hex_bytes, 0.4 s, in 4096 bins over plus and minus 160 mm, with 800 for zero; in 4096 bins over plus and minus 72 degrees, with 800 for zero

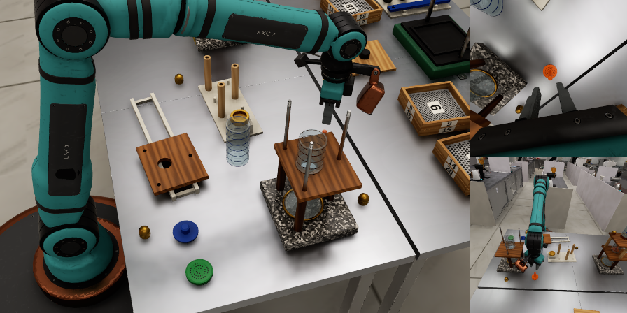R 227 879 923, 0 100 -1, 25 1 97, 32. Base. Camera 1008, 0 75 67, 100 0 0

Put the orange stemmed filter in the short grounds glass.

7FB804875800800800B46800800800
